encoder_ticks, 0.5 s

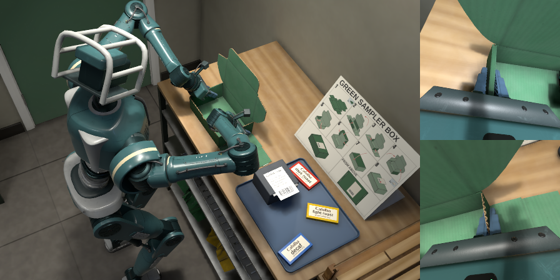R joints 104 27 -121 114 -133 65 -76, 518 -96 22, 65 0 -76, -1 -100 0, 2. L joints 101 40 -115 124 -138 69 -82, 488 125 40, 67 -5 -74, -4 -100 2, 15. Torso joints 361. Base. Camera -161 -985 1490, 30 51 -81, 88 -47 3
3235,2360,668,3341,534,2785,1180,2,3197,2498,736,3462,474,2828,1115,15,361,0,0,2048

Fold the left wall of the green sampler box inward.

3230,2362,665,3339,520,2785,1189,0,3175,2495,724,3447,455,2821,1119,7,360,0,0,2048
